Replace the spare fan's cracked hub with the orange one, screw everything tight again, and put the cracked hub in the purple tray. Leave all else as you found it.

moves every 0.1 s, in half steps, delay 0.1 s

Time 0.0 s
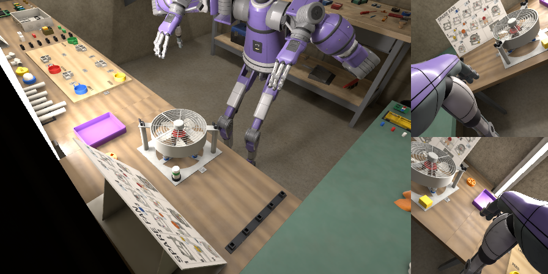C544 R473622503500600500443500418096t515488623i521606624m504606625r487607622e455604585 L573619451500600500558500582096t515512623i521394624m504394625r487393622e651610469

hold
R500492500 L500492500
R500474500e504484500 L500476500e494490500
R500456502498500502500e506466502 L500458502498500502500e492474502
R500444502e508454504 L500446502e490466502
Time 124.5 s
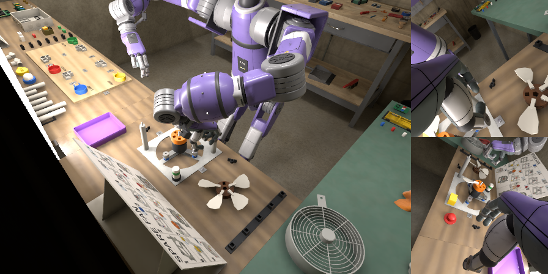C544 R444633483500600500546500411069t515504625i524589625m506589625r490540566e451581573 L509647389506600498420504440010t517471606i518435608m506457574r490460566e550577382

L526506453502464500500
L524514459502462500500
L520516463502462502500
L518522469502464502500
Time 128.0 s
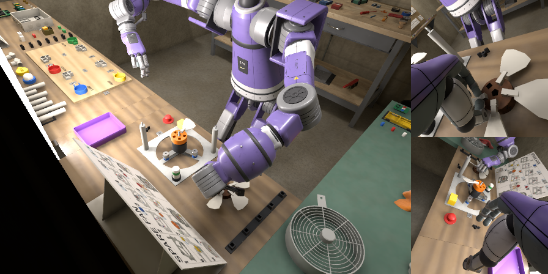C544 R444633483500600500546500411069t515504625i524589625m506589625r490540566e450582573 L518676374502600507484507401000t517466607i519445608m506457574r490460566e564596378

Lm500500497r500500497
Lt500497499m500500497r500500497
Lm500500497
Lm500500497r500499498
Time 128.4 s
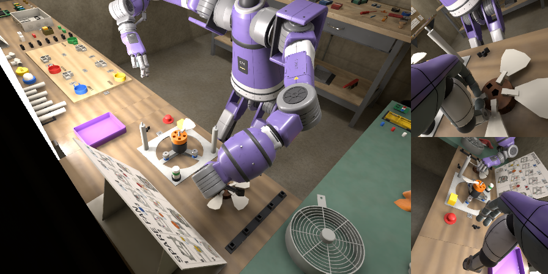C544 R444633483500600500546500411069t515504625i524589625m506589625r490540566e450582573 L518676374502600507484507401000t518465606i519446608m506457570r490460562e564596378

L500500500500500502500
L502492500500500506500m500499498r500499498
L502482500500500510500
L502476500
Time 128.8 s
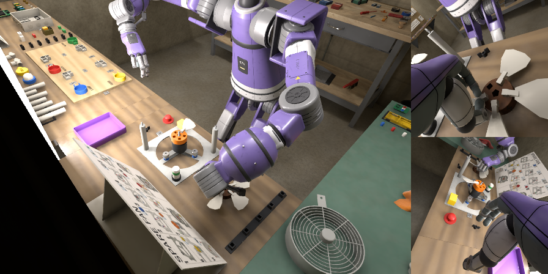C544 R444633483500600500546500411069t515504625i524589625m506589625r490540566e450582573 L518675374499600507484507402000t518465606i519446608m506456567r490459559e565596378

L500470500
L500454500
L498434500500502500500e516462495
L500418500496506498500e516450495
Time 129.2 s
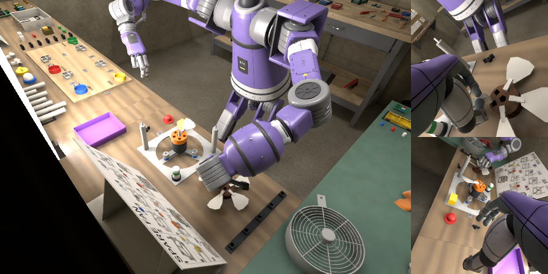C544 R444633483500600500546500411069t515504625i524589625m506589625r490540566e451582573 L518667374497600507484507402000t518465606i519446608m506456567r490459559e569592377

L498406502492512496500e512444497
L496398506488516497500e510442500
L491396514486518495500e500442502
L476414533484520495500e482448505
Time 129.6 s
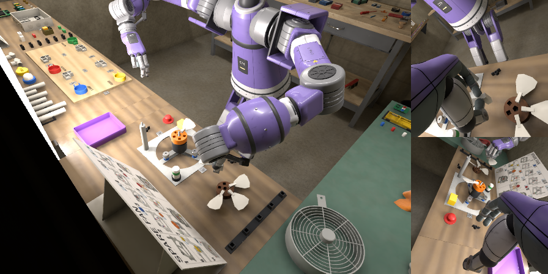C544 R444632483500600500546500411069t515504625i524589625m506589625r490540566e450582573 L517647375499600500475500403000t518465606i519446608m506456567r490459559e572581376

L459432554484522493500
L446458573484522495500
L438482583486520495500e433476515
L434496585488516495500e425482520
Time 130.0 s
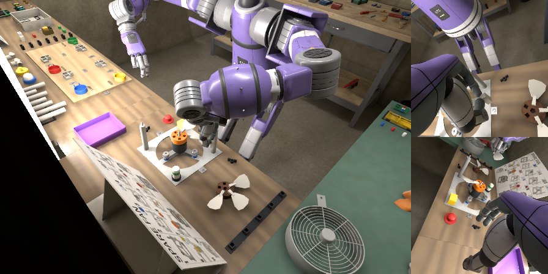C544 R444633483500600500546500411069t515504625i524589625m506589625r490540566e450582573 L509635386502599488460490409000t518465606i519446608m506456567r490459559e566571378

L432500587488516495500e415486526
L436502585488516497500e415486532
L436500585488518499500
L436504585486518497500
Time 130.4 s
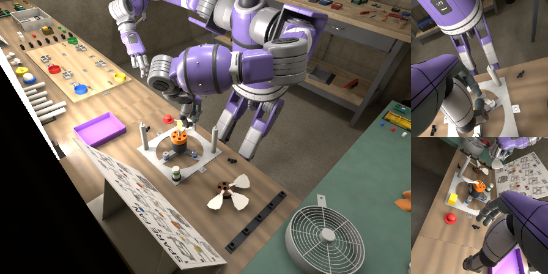C544 R444632483500600500546500411069t515504625i524589625m506589625r490540566e450582573 L495635404503597478449483416000t518465606i519446608m506456567r490459559e549568383

L438512583486518497500e409498555
L444532575486518497500e415506558
L453554562484518495500
L472570539488516497500
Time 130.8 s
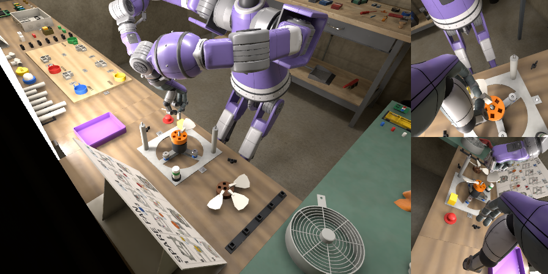C544 R444633483500600500546500411069t515504625i524589625m506589625r490540566e450582573 L483639420503594467438476425000t518465606i519446608m506456567r490459559e530568394

L491576516492512498500
L500568502496506500500e486532509
L502550498
L500526498
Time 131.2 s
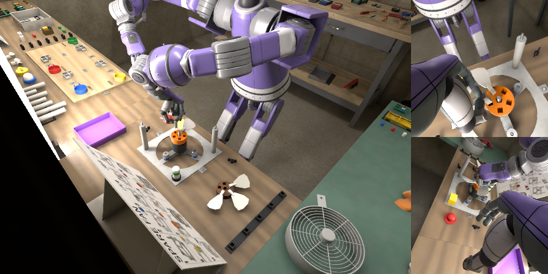C544 R444633483500600500546500411069t515504625i524589625m506589625r490540566e450582573 L480653424502592462433473431000t518465606i519446608m506456567r490459559e521576401

L500510500
hold
hold
L500506500498500498500
L500512500498498498500
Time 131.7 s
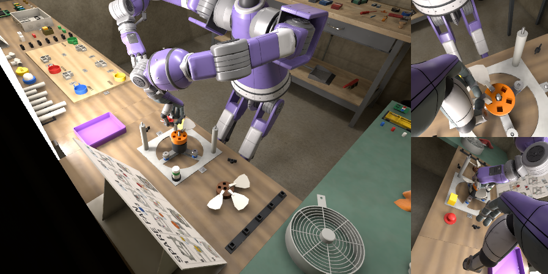C544 R444633483500600500546500411069t515504625i524589625m506589625r490540566e450582573 L480656423502592462433473431000t518465606i519446608m506456567r490459559e521578401

L502512500498498498500
L500510500
hold
L498502502
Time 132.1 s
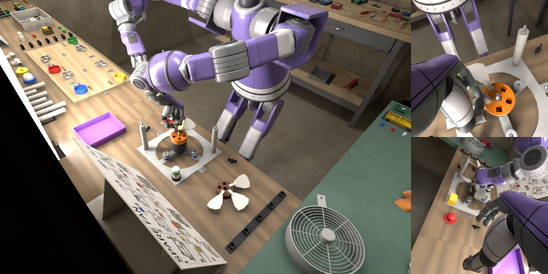C544 R444633483500600500546500411069t515504625i524589625m506589625r490540566e450582573 L481658423503592460433473431000t518465606i519446608m506456567r490459559e520579402

L498500504
L496500504502500500500
L500498502508500502500
L502498500514502503500
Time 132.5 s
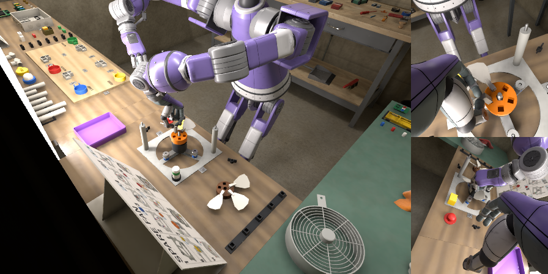C544 R444633483500600500546500411069t515504625i524589625m506589625r490540566e450582573 L480658424503592461433473431000t518465606i519446608m506456567r490459559e520580402

L504498498524500503500
L504498496534500500500
L502498492538500500500
L500500490540500500500e517526483
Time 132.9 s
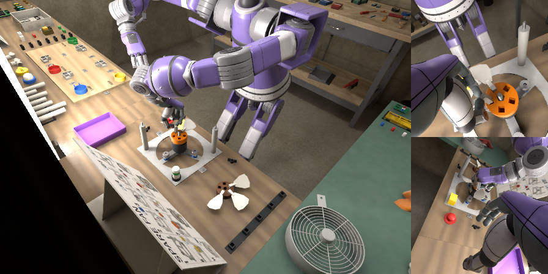C544 R444633483500600500546500411069t515504625i524589625m506589625r490540566e450582573 L481658424502598480433486427000t518465606i519446608m506456567r490459559e525584397

L500502490540500498500
L500504490536500498500
L500504494522500499500
hold
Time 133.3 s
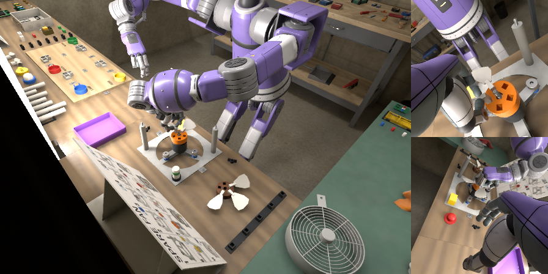C544 R444633483500600500546500411069t515504625i524589625m506589625r490540566e450582573 L480658424503600504433505426000t518465606i519446608m506456567r490459559e527589395

hold
L500500500
hold
hold
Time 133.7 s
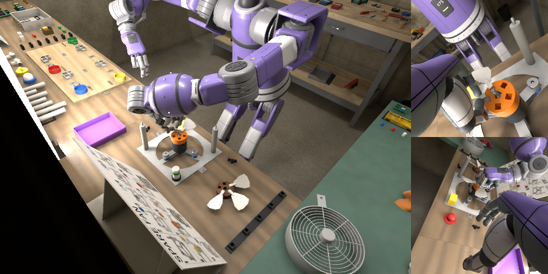C544 R444633483500600500546500411069t515504625i524589625m506589625r490540566e451582573 L480658423503600508433508426000t518465606i519446608m506456567r490459559e527590395

L502504500500502500500
L502508500500504500500
L502512500
L500512500t500498499
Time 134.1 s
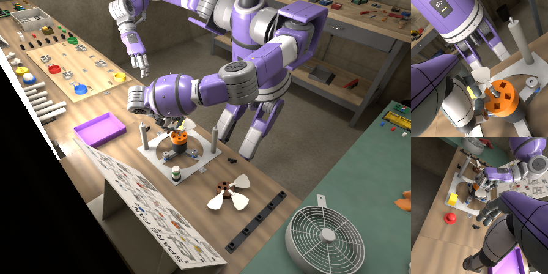C544 R444633483500600500546500411069t515504625i524589625m506589625r490540566e450582573 L481659423503600508432508427000t518465606i519446608m506456567r490459559e527590395

Lt500499500i500501500
Lt500501500i500499500
Lt500502500i500498500
Lt500502500i500498500
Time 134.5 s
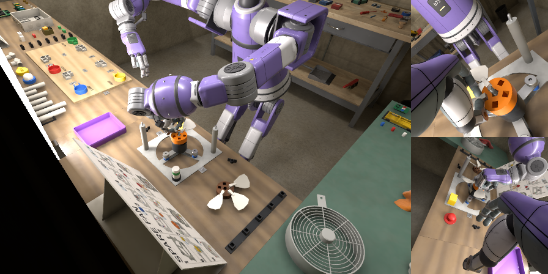C544 R444633483500600500546500411069t515504625i524589625m506589625r490540566e450582573 L481661423503600508432508427000t517466606i519446608m506456567r490459559e527591396

Lt500503500i500497500
Lt500506501i499493500m500500501r500500501
Lt500505500i499492499m500501504r500501504
Lt500502500i499493500m500501505r500501505
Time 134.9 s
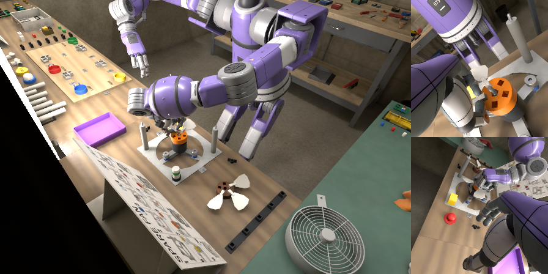C544 R444633483500600500546500411069t515504625i524589625m506589625r490540566e450582573 L481661423503600508432508427008t517471607i519440608m506456567r490459559e527591396

Lt500499500m500500505r500501505
L500496500m500500504
L500474500t500499500r500500502
L502450498500496500500
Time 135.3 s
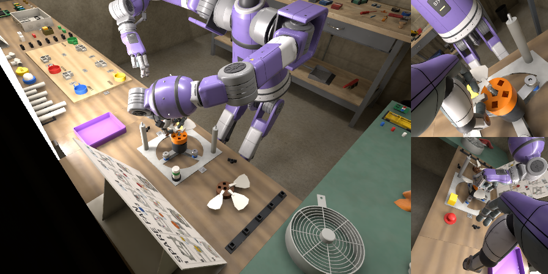C544 R444633483500600500546500411069t515504625i524589625m506589625r490540566e450582573 L481660423503600508432508427011t517471607i518435608m506456573r490460564e527591396

L507440488500482500500r500500501e527462477
L517446477500470500500e542464466
L522462469500464500500e554474461
L526480465502462498500e558488463
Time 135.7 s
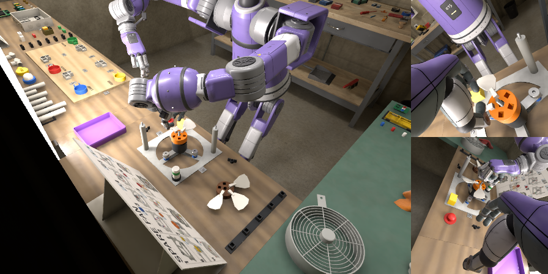C544 R444632483500600500546500411069t515504625i524589625m506589625r490540566e451581573 L482650421502600508440507420010t517471607i518435608m506457574r490460566e532584391

L528490459502460498500e562494463
L532494454500460498500e566496465
L537498448500462500500e572498466
L537498444500462500500e573496472
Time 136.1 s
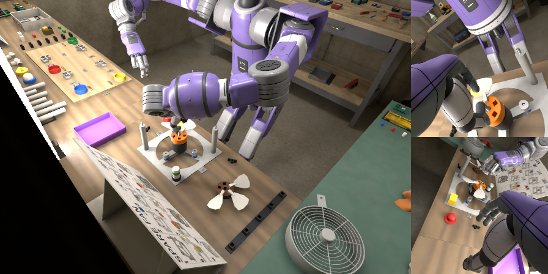C544 R444633483500600500546500411069t515504625i524589625m506589625r490540566e450582573 L488647413501600509465508407010t517471607i518435608m506457574r490460566e545583383

L539502442500462498500e573494478
L539502444500462498500
L539500444500462500500
L541502444500462500500
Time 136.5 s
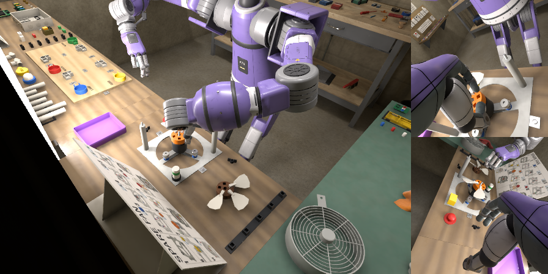C544 R444633483500600500546500411069t515504625i524589625m506589625r490540566e451581573 L497647400499600508496508400010t517471607i518435608m506457574r490460566e564582377

L541500444500462500500
L539500444500462498500e562494495
L537500444500462498500e562492499
L539500442500462500500e562494501
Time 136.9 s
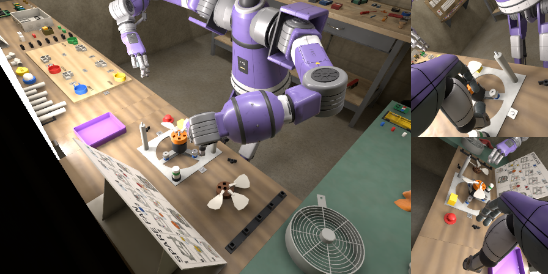C544 R444633483500600500546500411069t515504625i524589625m506589625r490540566e451581573 L504647389497600508520508402010t517471607i518435608m506457574r490460566e575582376

L539500444500464500500
L539502444500462498500
L535504448500460498500
L534512454500460498500
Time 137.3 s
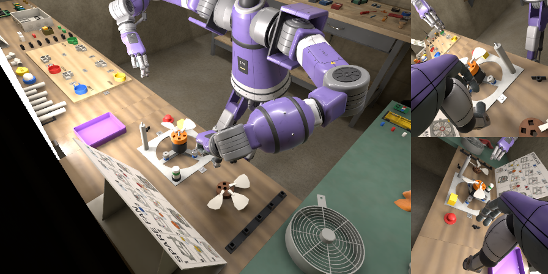C544 R444633483500600500546500411069t515504625i524589625m506589625r490540566e451582573 L512647377495600507545508411010t517471607i518435608m506457574r490460566e587581376

L528520461500462500500
L524528467500464500500
L519536475500464500500
L513544481498462498500
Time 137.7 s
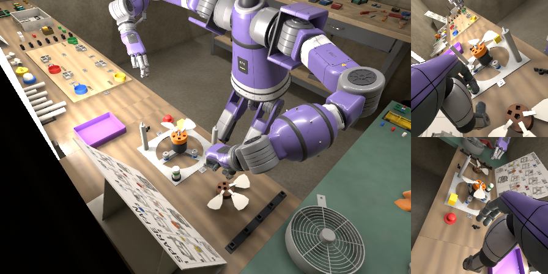C544 R444633483500600500546500411069t515504625i524589625m506589625r490540566e451582573 L518651369494600506569508428010t517471607i518435608m506457574r490460566e597584378

L509554488498462498500e526508509
L504558494500464500500e516508505
L502562498500474500500
L502560500500486500500
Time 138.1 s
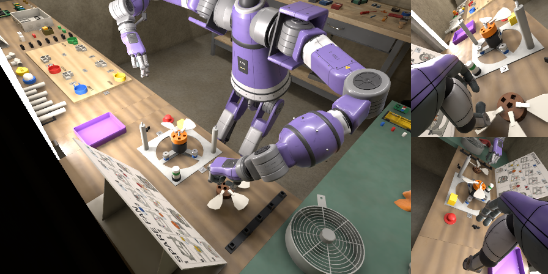C544 R444633483500600500546500411069t515504625i524589625m506589625r490540566e450582573 L521663366494600504587507451010t517471607i518435608m506457574r490460566e601587380

L500536500
L500512500500498500500
hold
L500500500
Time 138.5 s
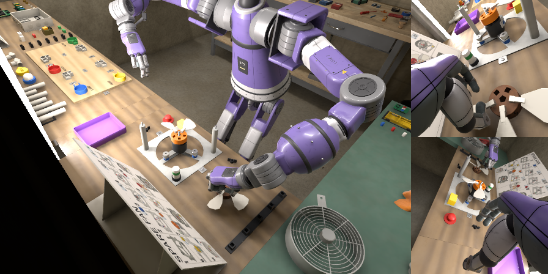C544 R444633483500600500546500411069t515504625i524589625m506589625r490540566e450582573 L521669366494600504589507454010t517471607i518435608m506457574r490460566e601589379

L500502500
L500516500498498500500
L502532502
L502536502
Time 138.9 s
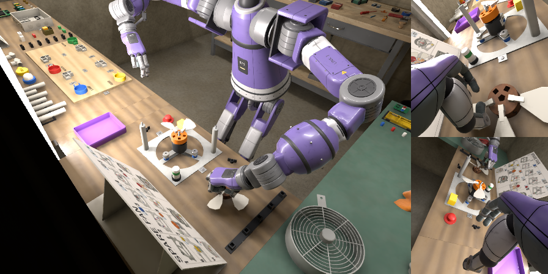C544 R444633483500600500546500411069t515504625i524589625m506589625r490540566e450582573 L521671366494600503589507455010t517471607i518435608m506457574r490460566e601589379

L500530500
L500516500
L500506500
hold
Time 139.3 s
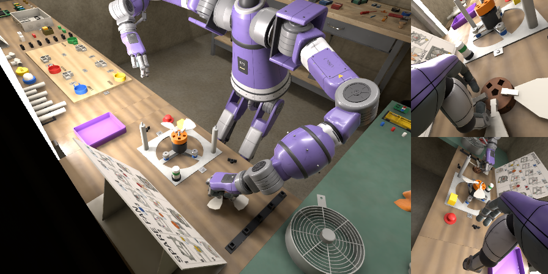C544 R444633483500600500546500411069t515504625i524589625m506589625r490540566e450582573 L521677366494600503589507455010t517471607i518435608m506457574r490460566e599592379

Lt500497500i500503500
Lt500495500i500505500
Li500505500
Li500505500
Li501505500
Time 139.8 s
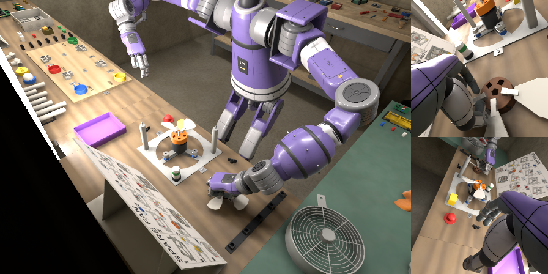C544 R444633483500600500546500411069t515504625i524589625m506589625r490540566e450582573 L521677366494600503589507455004t517467607i518439608m506457574r490460566e599592379

Lt500499500i501505500
Lt500498500i501505500
Lt500497500i500505500
Lt500500499i500501499
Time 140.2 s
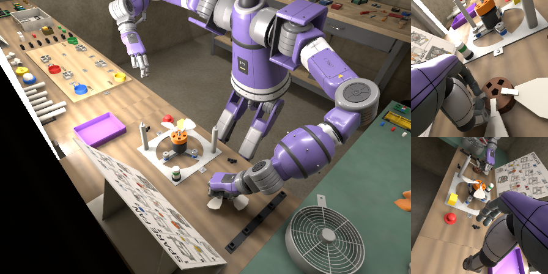C544 R444633483500600500546500411069t515504625i524589625m506589625r490540566e450582573 L521677366494600503589507455000t517466607i519444608m506457574r490460566e599592379

Lt500498498i500503498m500500498r500500498
Lm500500497r500500497
Lt501496498i501504498m500500497
Lm500500497r500500497
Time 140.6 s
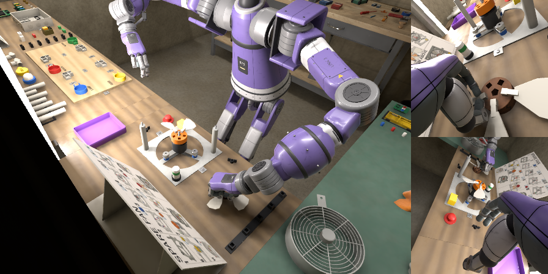C544 R444633483500600500546500411069t515504625i524589625m506589625r490540566e450582573 L521677366494600503589507455000t517465606i519445608m506456572r490460564e599592379

Lm500500497r500500497
Lt500497499m500500497
Lm500500497r500499498
L500492502496500504500
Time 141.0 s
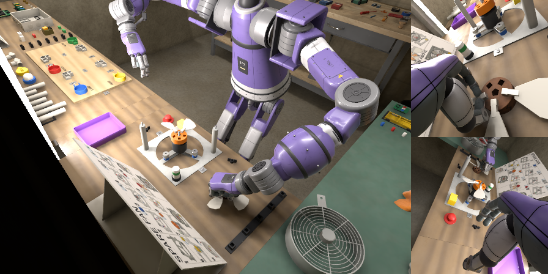C544 R444633483500600500546500411069t515504625i524589625m506589625r490540566e450582573 L521677366494600503589507455000t518465606i519446608m506456568r490460560e599592379

L500482502490500506500
L502474502
L502468500
L500452500e510474502
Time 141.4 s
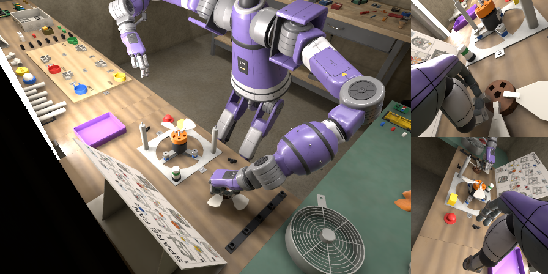C544 R444633483500600500546500411069t515504625i524589625m506589625r490540566e450582573 L521674366491600498589507455000t518465606i519446608m506456567r490459560e602590380

L500434500500500498500
L498414500500506494500
L498402502499514488500
L494398504501518486500
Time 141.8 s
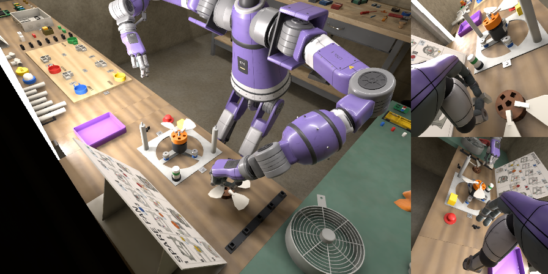C544 R444633483500600500546500411069t515504625i524589625m506589625r490540566e450582573 L521660366493600498588506454000t518465606i519446608m506456567r490459560e605585381

L485396513501520484500
L468412532499520482500e455456488
L449432555499522480500e435454485
L433460571499522482500e417462484
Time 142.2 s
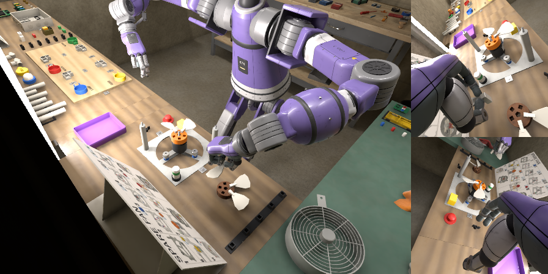C544 R444633483500600500546500411069t515504625i524589625m506589625r490540566e450581573 L518640369503600498582496442000t518465606i519446608m506456567r490459560e601577380

L428486578501520484500e409476486
L426498580501518486500e406478493
L424500584501518486500e400478499
L426500582499516486500
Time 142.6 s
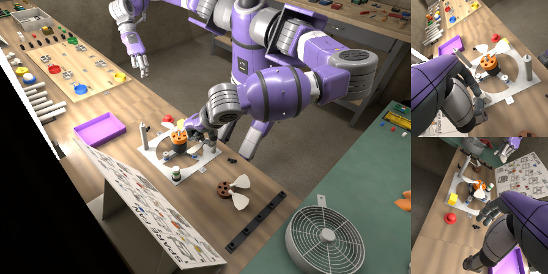C544 R444633483500600500546500411069t515504625i524589625m506589625r490540566e450582573 L504635385516599497571487431000t518465606i519446608m506456567r490459560e583571377

L426504582499516486500
L424504582499518486500e387490522
L424508582501520486500e383498530
L432528575501520484500e384510538
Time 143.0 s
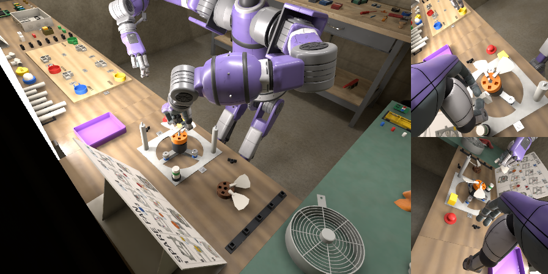C544 R444633483500600500546500411069t515504625i524589625m506589625r490540566e450581573 L489635402525597494560479423000t518465606i519446608m506456567r490459560e560568380

L443552561499520484500
L464572538499518488500
L485580517500512492500
L498568502500506496500
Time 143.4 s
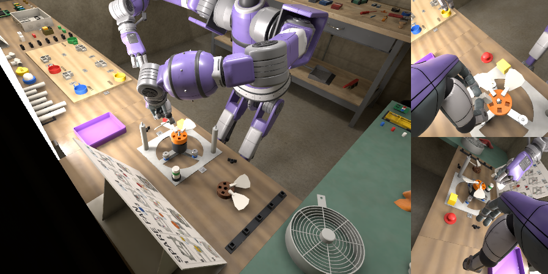C544 R444633483500600500546500411069t515504625i524589625m506589625r490540566e450581573 L478644414535593489546473415000t518465606i519446608m506456567r490459560e538573388

L500552498e490526504
L500530498
L500510500
hold
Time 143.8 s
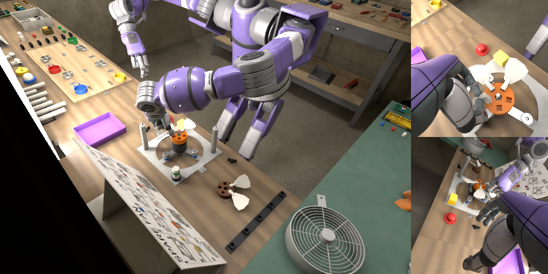C544 R444633483500600500546500411069t515504625i524589625m506589625r490540566e450582573 L477656414537592488543472414000t518465606i519446608m506456567r490459560e535580389

hold
L500506500500498498500
L500512500502496494500
L500514500502496494500
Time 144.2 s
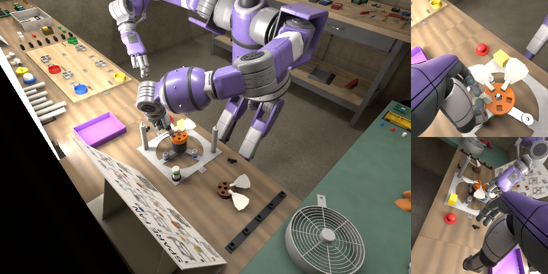C544 R444633483500600500546500411069t515504625i524589625m506589625r490540566e450582573 L477656415537592488543472414000t518465606i519446608m506456567r490459560e535580389

L500510500
L500506498
L498502498
L496500498
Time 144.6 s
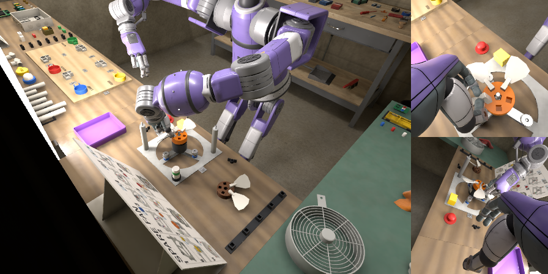C544 R444633483500600500546500411069t515504625i524589625m506589625r490540566e450582573 L478658414540591490544472415000t518465606i519446608m506456567r490459560e534582390

L494500500
L496500502500500508500
L500498502501502516500
L504496500505500526500
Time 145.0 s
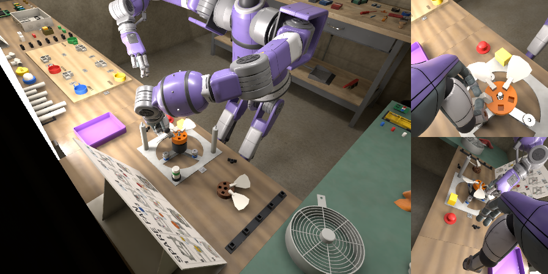C544 R444633483500600500546500411069t515504625i524589625m506589625r490540566e450582573 L476658415538592490544472415000t518465606i519446608m506456567r490459560e534582390

L506496500512500531500
L508498498514500535500e566510467
L508500498514500537500e567514471
L510502498514500537500
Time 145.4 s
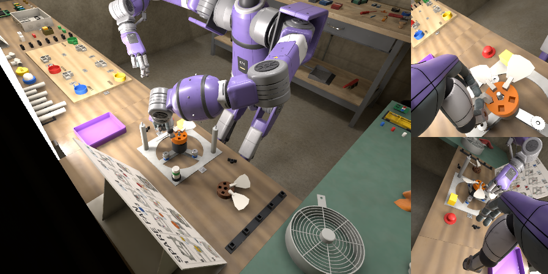C544 R444633483500600500546500411069t515504625i524589625m506589625r490540566e451581573 L477658415514599497549490413000t518465606i519446608m506456567r490459560e548584382

L510504496514500535500
L508502496509500522500
hold
hold
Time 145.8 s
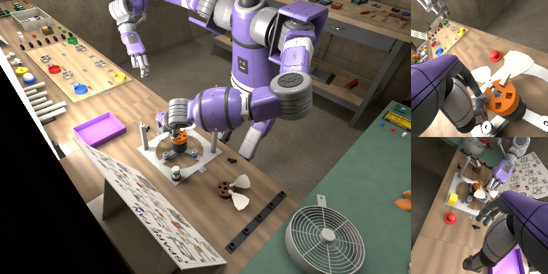C544 R444633483500600500546500411069t515504625i524589625m506589625r490540566e451581573 L478658414494600504549507413000t518465606i519446608m506456567r490459560e558588379

hold
hold
hold
L500502502
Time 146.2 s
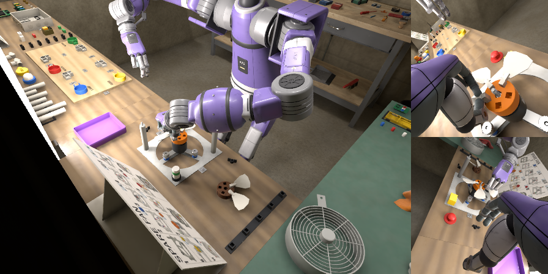C544 R444633483500600500546500411069t515504625i524589625m506589625r490540566e451581573 L478658414494600505549507413000t518465606i519446608m506456567r490459560e558588379

hold
hold
hold
hold
